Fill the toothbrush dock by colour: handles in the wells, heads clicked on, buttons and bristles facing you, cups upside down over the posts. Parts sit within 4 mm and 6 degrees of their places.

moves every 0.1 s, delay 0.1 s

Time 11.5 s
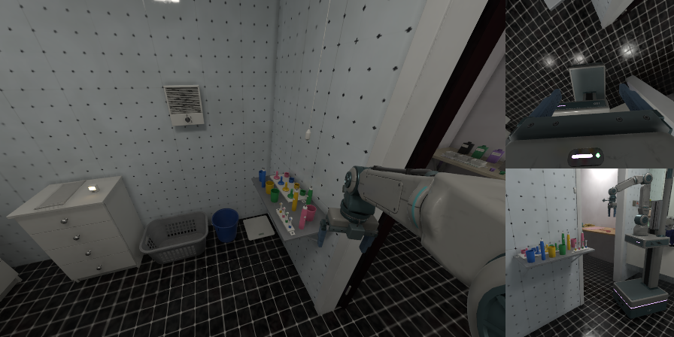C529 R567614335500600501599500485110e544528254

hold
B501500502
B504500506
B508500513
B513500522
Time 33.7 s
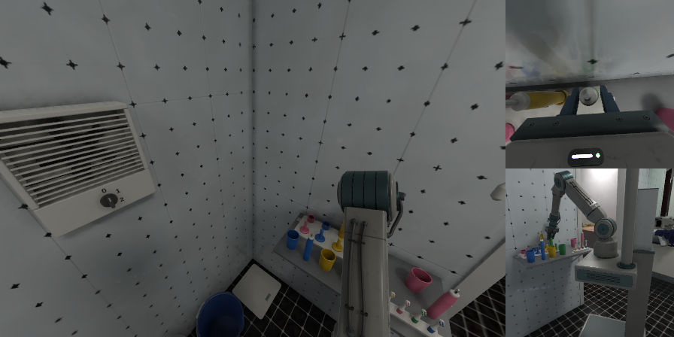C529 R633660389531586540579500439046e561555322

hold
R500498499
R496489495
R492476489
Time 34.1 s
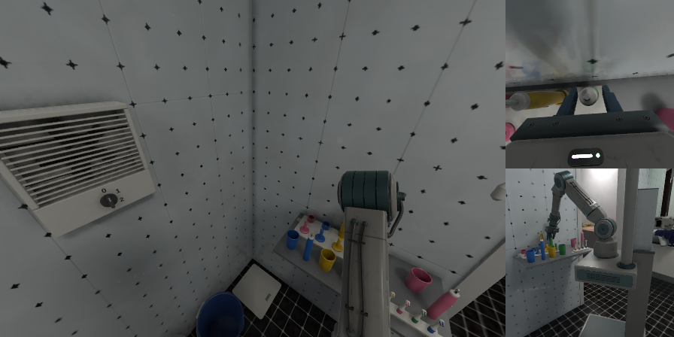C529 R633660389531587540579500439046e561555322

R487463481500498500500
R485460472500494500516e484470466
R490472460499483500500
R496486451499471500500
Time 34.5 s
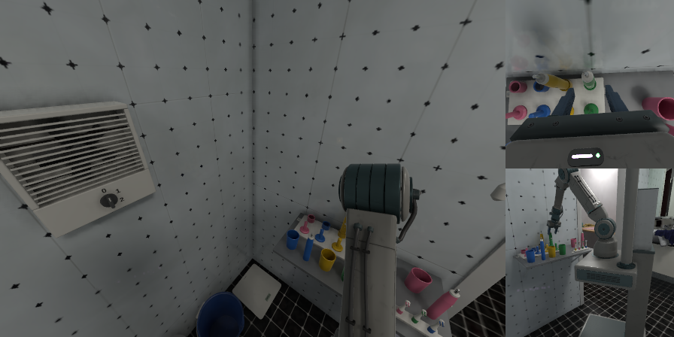C529 R628646380528586542583500444062e555546313

R507495447500462500500
R514497448501459501500
R519499451500458501500
R523500454500457501500
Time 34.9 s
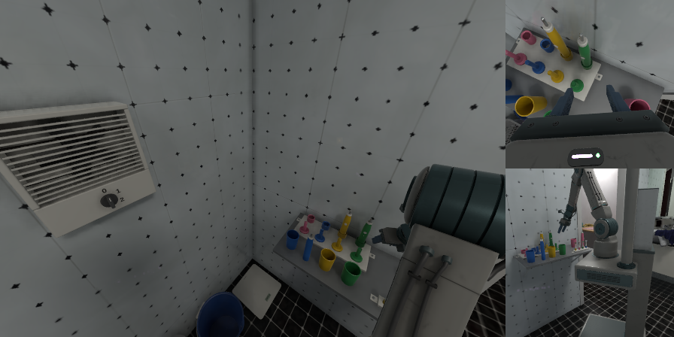C529 R631644359504587550600500492062e568538294

R525501454500457501500e538515498
R527500454500458500500e539518500
R528499454500458500500e541521500
R530499455500458501500e543525500
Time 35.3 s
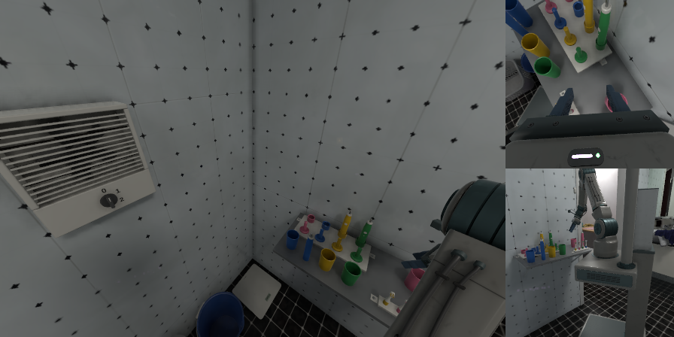C529 R641643340476587543587499549062e584543291

R534500457500458501500
R538500461500460500500
R538500468500464500500
R534500476500470500500
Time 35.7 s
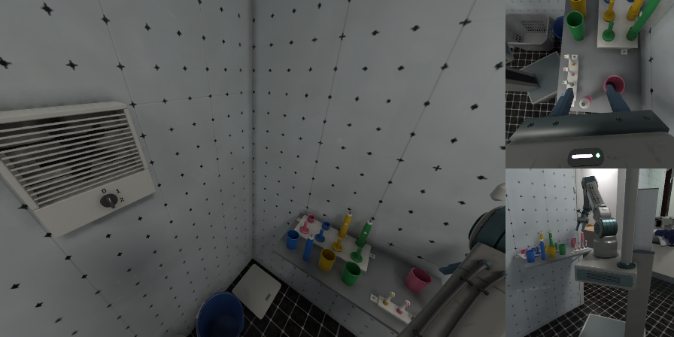C529 R656643323456587523546500589062e601555291

R526500485500479500500
R518499491500487500500
R509499496500494500500
R504500499
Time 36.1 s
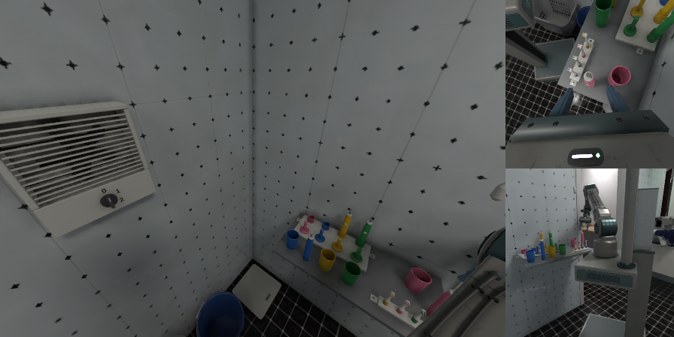C529 R665643317451587510520500598062e612566291

hold
hold
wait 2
R496505500500508500500
R491513500500518500500
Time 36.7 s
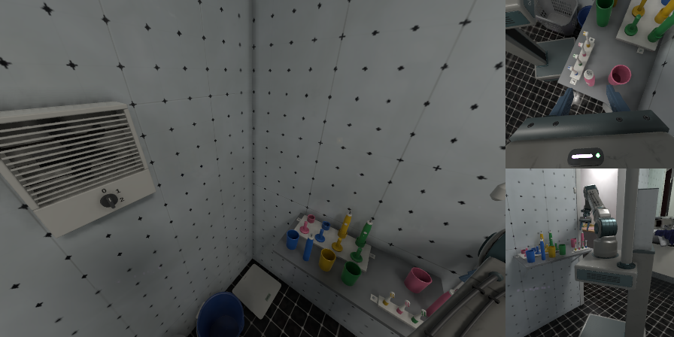C529 R666643317451587510519500598062e613567291

R486521499500528500500
R483527500500533500500e485482497
R483531503500526500500
R484532506500516500500
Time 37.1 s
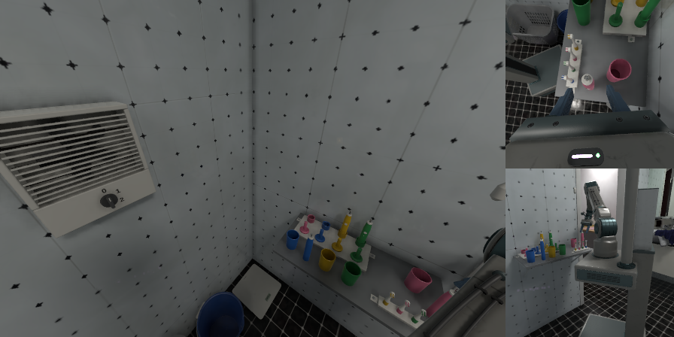C529 R661651317457586526551500586062e609561289

R488526508
R492518506
R495511504
R496508503500500500460
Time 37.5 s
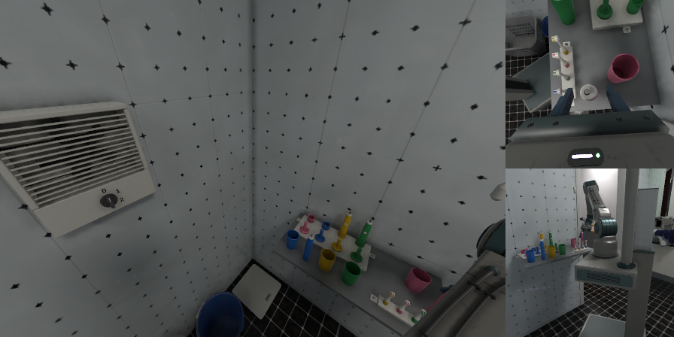C529 R656662320461586532563500578062e607560290

R498504502500500500460
R499501501500500500468
hold
R500498500
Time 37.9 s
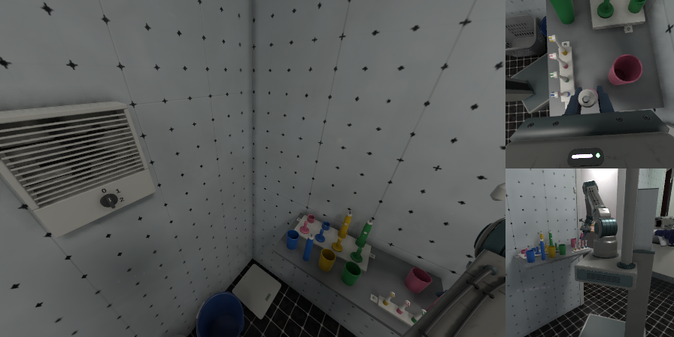C529 R655664321461586532563500578027e608561291

R498488502500501500500
R494476506500503499500
R482471519500509499500
R469472533500515500500
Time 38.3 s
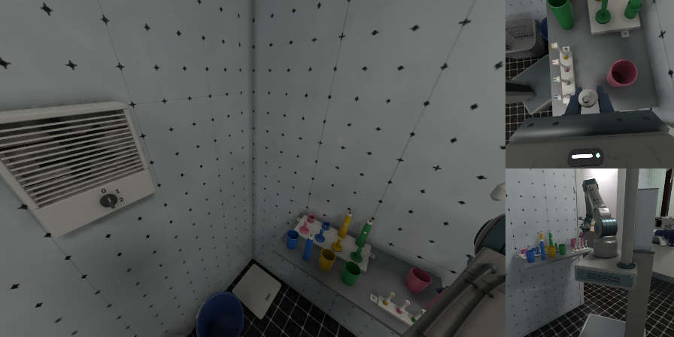C529 R653658322463587533565499576027e605558290

R459476543500520501500
R456478546500522500500
R456480546500522500500
R456480547500522500500
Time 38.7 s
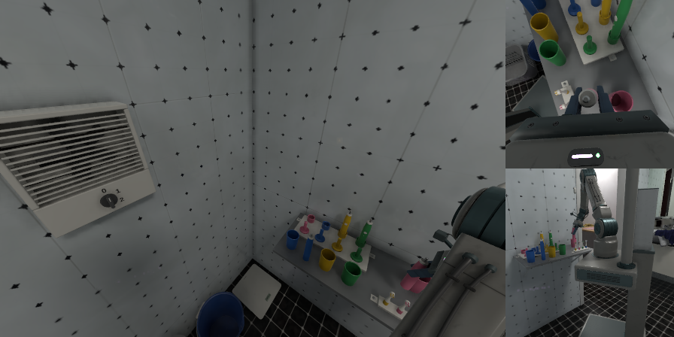C529 R637648340473587542584500554027e589546291

R457481548500522500500
R457483549500523500500
R459486551500523500500
R461490552500523500500e466494508
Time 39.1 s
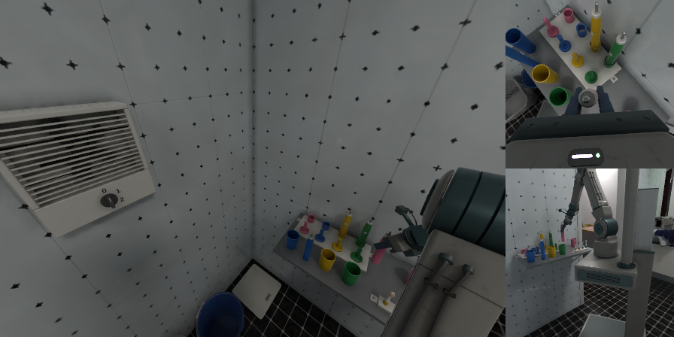C529 R620641359488587548597500525027e572538290

R463494554500523500500
R464496556500524500500
R467500557500524500500
R469503558501524500500
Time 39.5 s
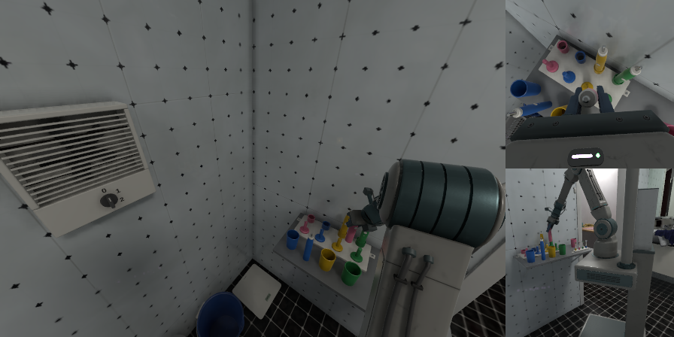C529 R605639382504587550600500492027e559537295

R470506559501523500500
R470507559501523500500
R471507558500523500500e443537550
R472507556500523500500
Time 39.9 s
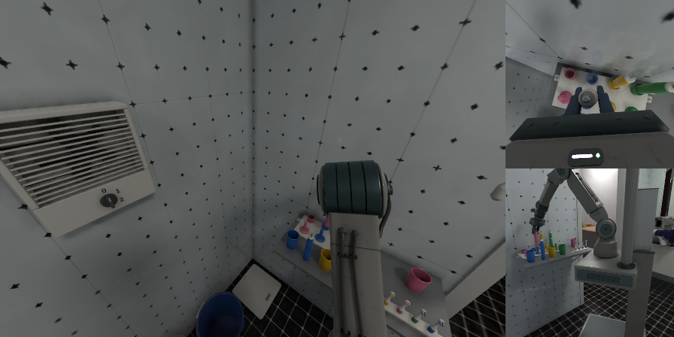C529 R592641406519587546592500461027e543544311

R477510549501519500500
R485513539501515500500
R495514526501509500500
R500513516500505500500
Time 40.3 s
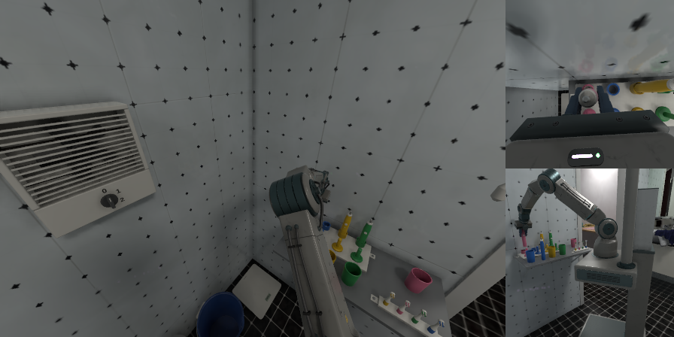C529 R584646424530587540580500440027e525562328

R502508506
hold
hold
R500500500
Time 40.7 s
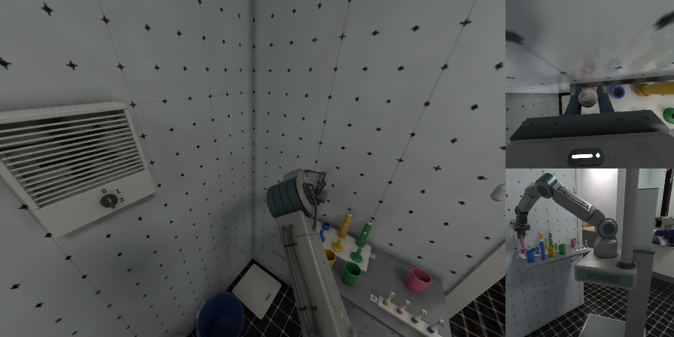C529 R584649427531587539578500438027e524568332

hold
R501504501501499500500
R502508501501499501500
R502511501
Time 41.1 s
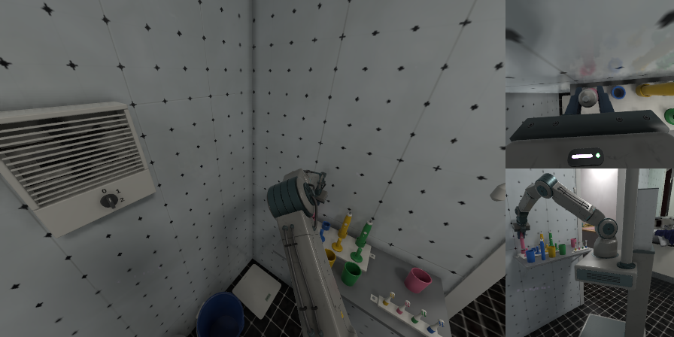C529 R584650427531586540579501438027e525568333

R502511501
R500513500
R500516500
R500517500
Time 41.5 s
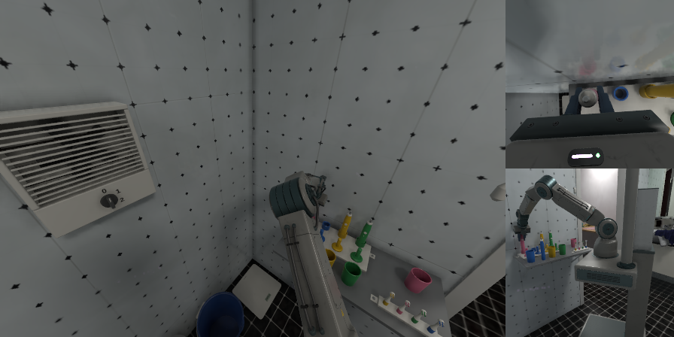C529 R585655428530587540579501438027e526569334

R500515500
R500509499
R500504499
hold
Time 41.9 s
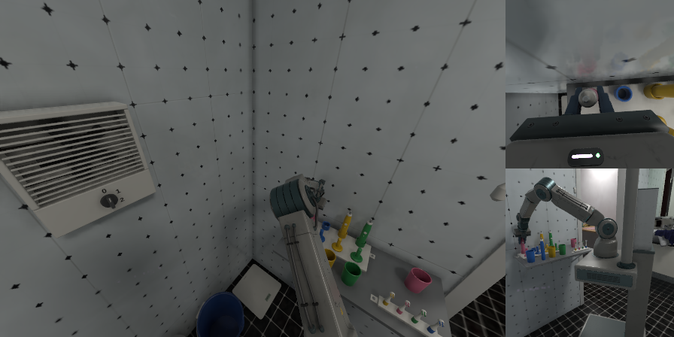C529 R585660428530586541579502439027e526572336

hold
R500501500500500500519
hold
hold
hold
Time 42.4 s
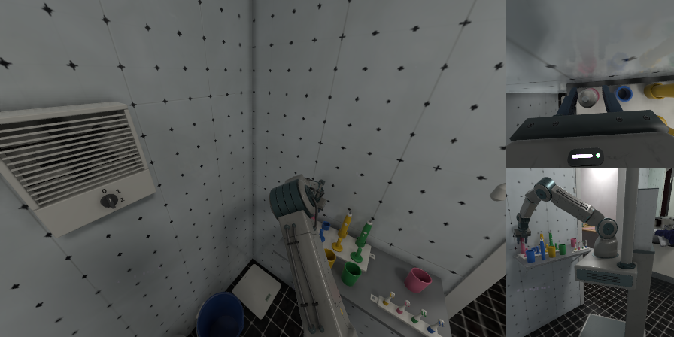C529 R585661428530586541579502438046e526572336

R498494497
R494483491
R489469483500502500500
R484460476500507500500
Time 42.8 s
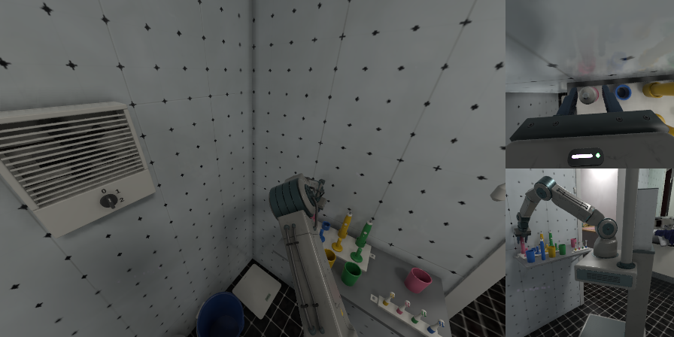C529 R584658426530586541579501438046e525569334

R480465469499517500516e458489476
R478478463499529500500e444507482
R477491460499539500500
R478496459499543500500
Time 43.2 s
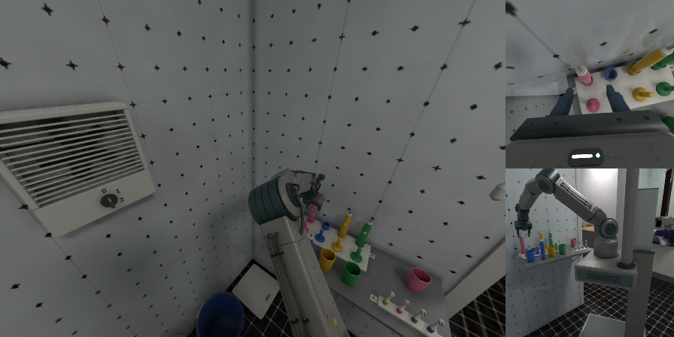C529 R577645414538587533564502423062e510564325

R479498459499543499500
R479499459499543499500
R477500459499544499500
R476500459499544500500e479526500
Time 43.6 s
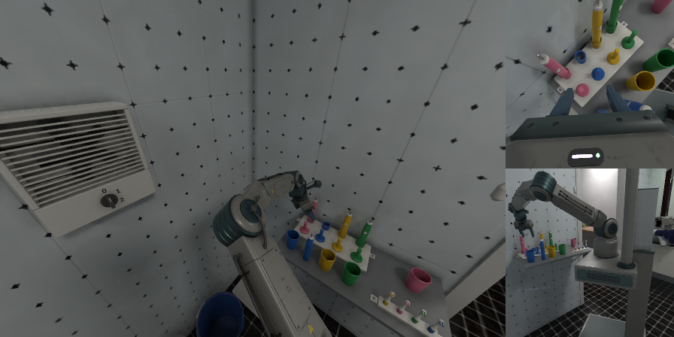C529 R568644398549587506510501401062e492575322

R476500461499542500500e484522500
R477499465499538500500e490516501
R482499472499530500500
R488500481499521500500
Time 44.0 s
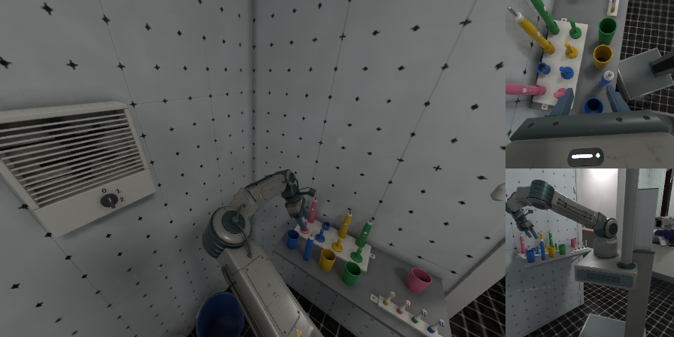C529 R558643382544587478454500411062e485583321

R493500489499513500500
R497501495
hold
R500500499500500500500
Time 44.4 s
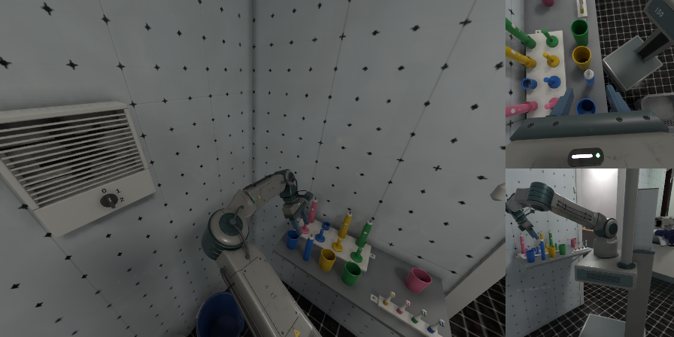C529 R555643377538587468437500423062e484585321

R500500500
R502502499501506500500
R504506498502516501500
R508509496503528503500
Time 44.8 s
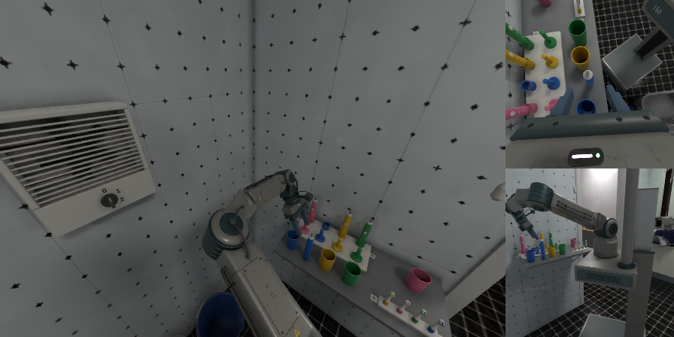C529 R555644376537587467433500426062e485585322

R510512495504537504500
R512514495505542503500e525511524
R512515496506544502500e524512522
R510520495506539501500
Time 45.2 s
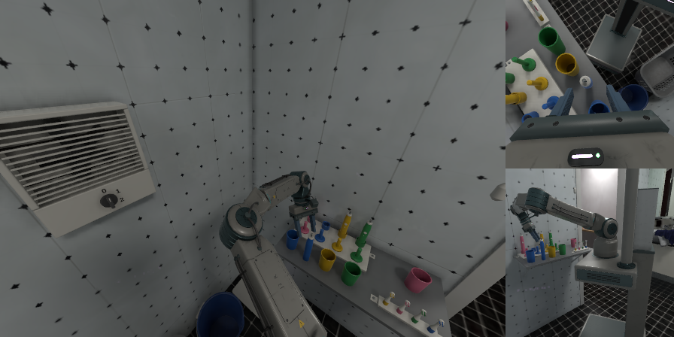C529 R559649374513590459405500470062e493588330

R508528491505531501500
R504530489503520500500
R501525490
R500517493500502500500
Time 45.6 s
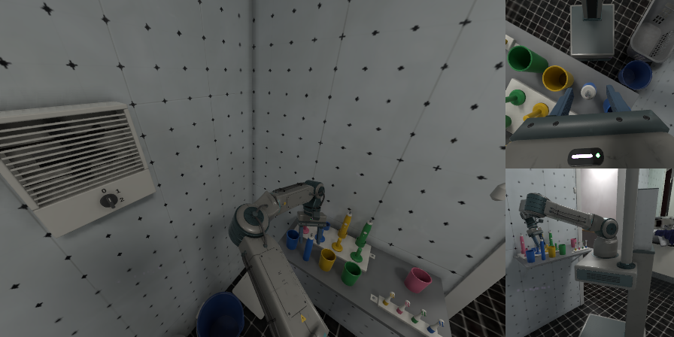C529 R562660371497593463400500509062e498593335

R500513495500500500500
R500508497500500500460
R499503498500500500460
R500500499500500500477
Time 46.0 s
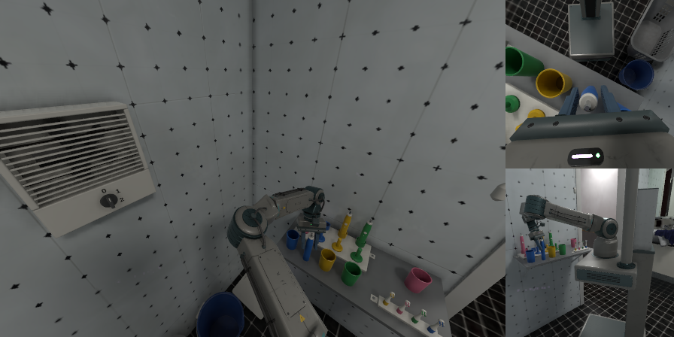C529 R562664369496593462400500509028e497595335

hold
hold
hold
R501493501500498500500e499500499
R502480503500495500500e499493497
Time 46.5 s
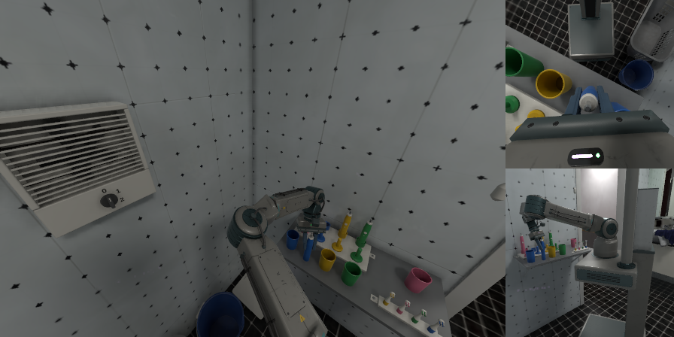C529 R562664369496593462400500509027e497595335

R506473509500485500500e501489496
R512477517500470500500e503488497
R517485523500460500500e503492498
R517489526500456500500e502492498
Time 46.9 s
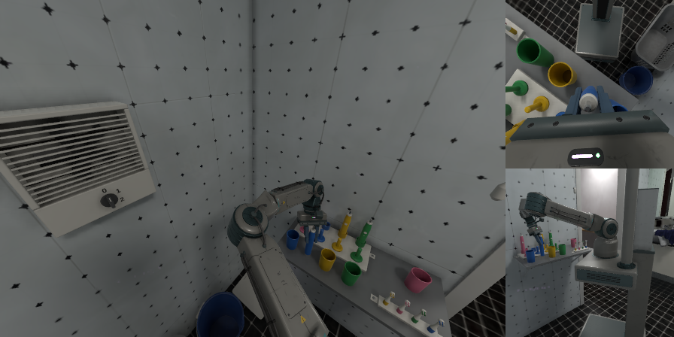C529 R564656373505593463401500488027e498591335

R517491527500455500500e501491497
R517491528501455500500e501489496
R517491528501455500500e502487495
R516491528500455500500e504485495
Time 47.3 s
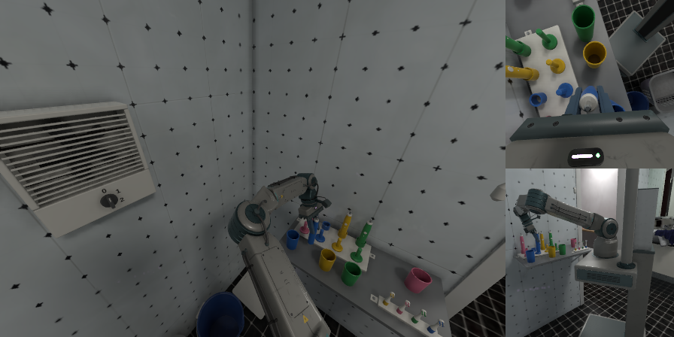C529 R571652384525593473427500432027e499588333

R515491529500455500500e507481494
R516491528500455500500e510478494
R516491527500455501500e514475493
R517492526500455501500e521472494
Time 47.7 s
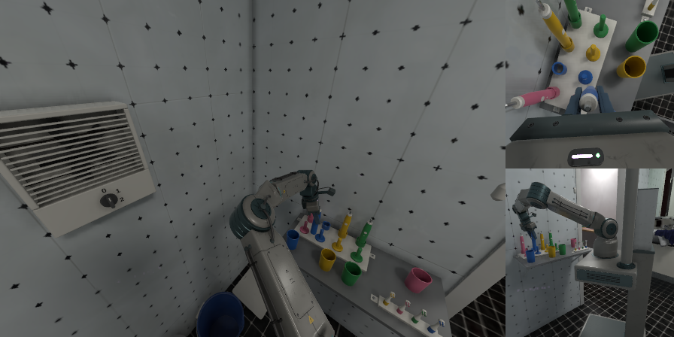C529 R578648395537593493482500402027e501581331

R518493524501455500500e527470494
R520494522501455500500e533469493
R521494519501455500500
R524496516500455500500
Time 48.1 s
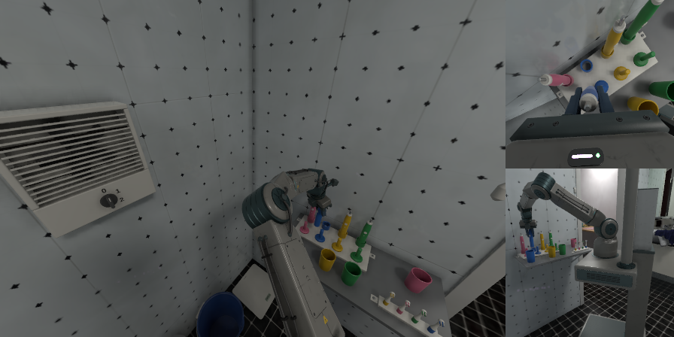C529 R585646405533593517544500410027e512569329

R525499513500457500500
R526503511500460500500
R523508510501469501500
R517512509501482501500e529505507
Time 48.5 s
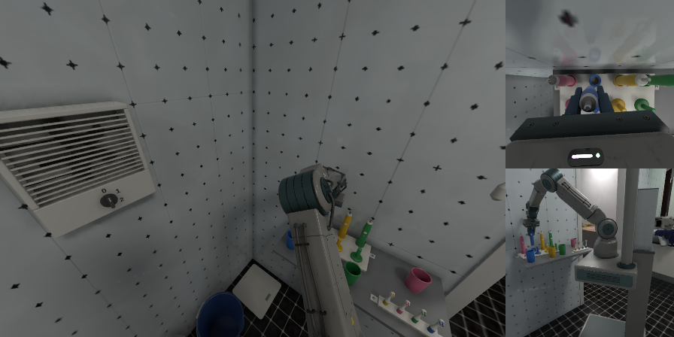C529 R595645411519593533587500450027e533559327

R509511507500493500500e512508508
R502507503e502505505
hold
R500499499500500500500
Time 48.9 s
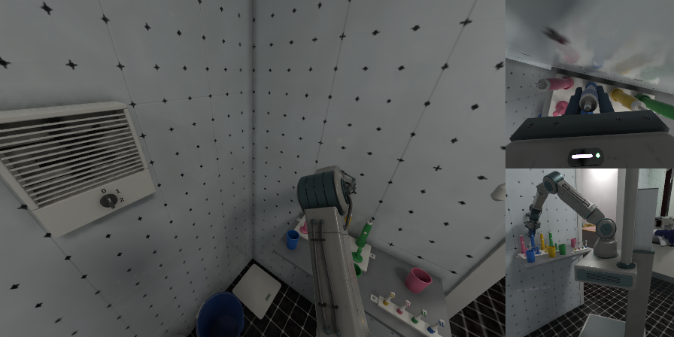C529 R600649414513593535594501465027e541561329

hold
R500502500500497500500
R501506500500493499500
R502509500500492499500
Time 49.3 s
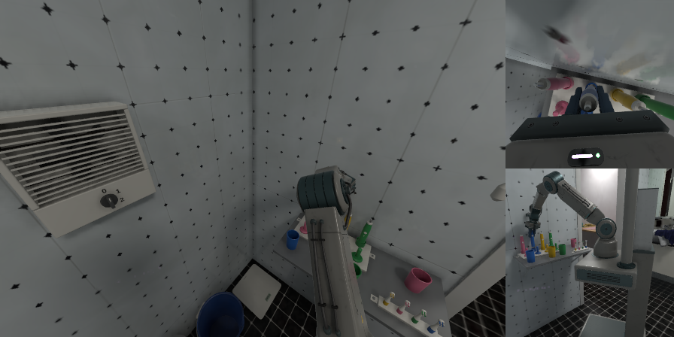C529 R600650414512593536594501466027e542561330

R501510501500495500500
R500512500
R500515500
R500517499
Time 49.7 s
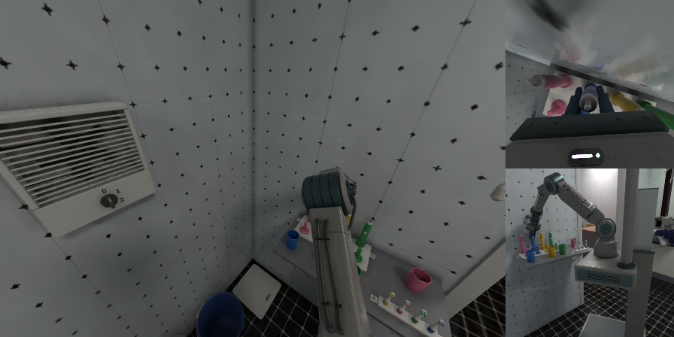C529 R600654414510593536596500473027e544562331

R500517500
R499512500
R500506500
hold
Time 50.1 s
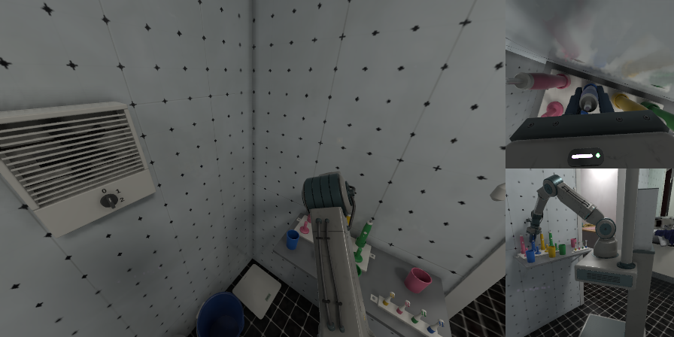C529 R600660414510593537596500473027e545564332

hold
R500502499500500500519
hold
hold
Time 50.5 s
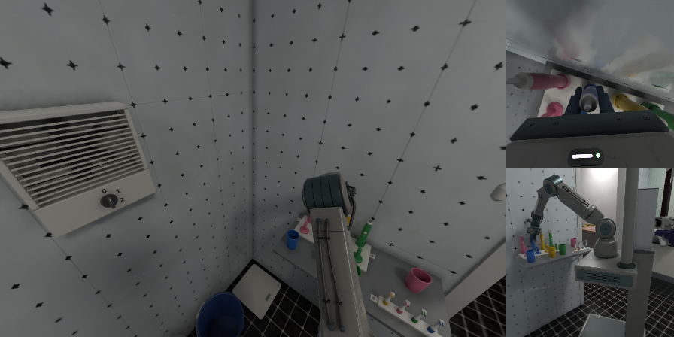C529 R600660415510592537596500473029e546564332

hold
R500497499
R499487495
R498474489
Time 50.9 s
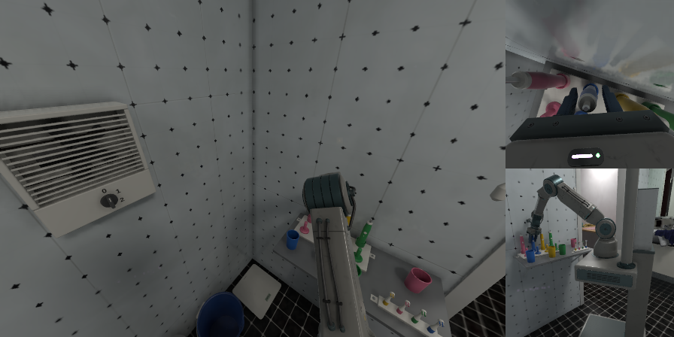C529 R600661414510592537596500473046e545564332

R498463477500501500500e489475477
R499462465499502500484
R505477451499505500500
R511496439499507500500
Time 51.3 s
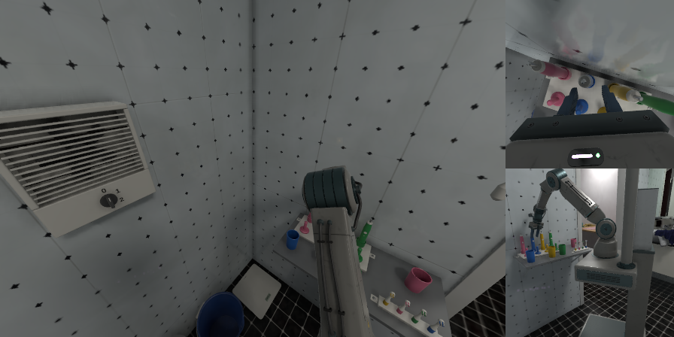C529 R599648406511592537596500472031e542555324

R514509433499509501500
R514512433499509501500
R514513433498509501500e508482474
R515514433498509500500e509484475
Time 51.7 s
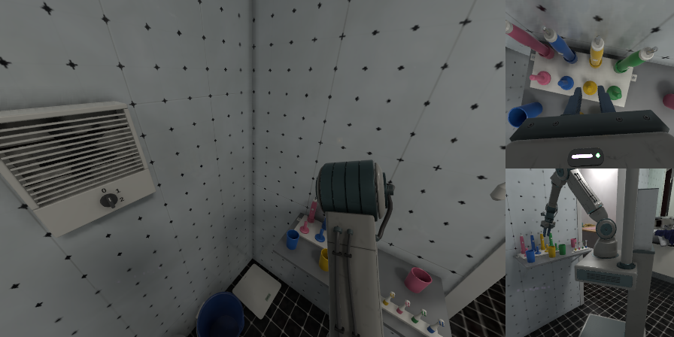C529 R604649380514593535592501462030e544543310

R515514434499509500500e512486474
R515514433499509500500
R515514433499509501500
R514514434498509501500
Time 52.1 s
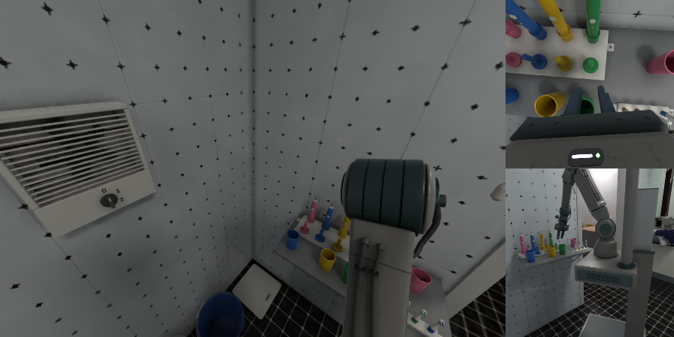C529 R610654353518593532587500450030e549537299

R513513439498508501500
R512511447499507500500
R509508461499505500500
R506506475499504500500
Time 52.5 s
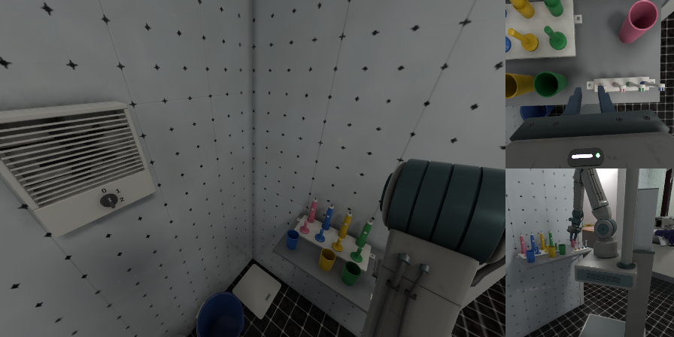C529 R616659328520594528580500441030e557534288

R502503489
hold
R500500499
hold
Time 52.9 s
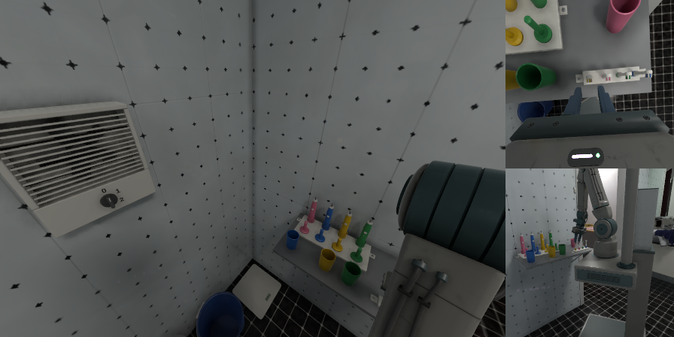C529 R617661321521594527578500438030e559533286

hold
R504511505e509506514
R508522510e520512524
R512533514e529518529
R511535513e531521528
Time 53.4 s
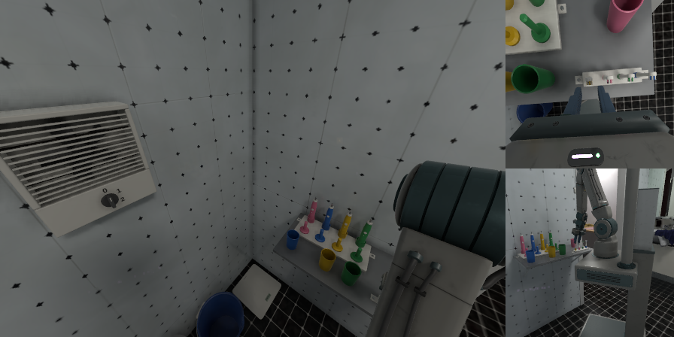C529 R619665323521594526578500438030e562536291

R507530507
R503521504
R500513501
R500509500501500500477
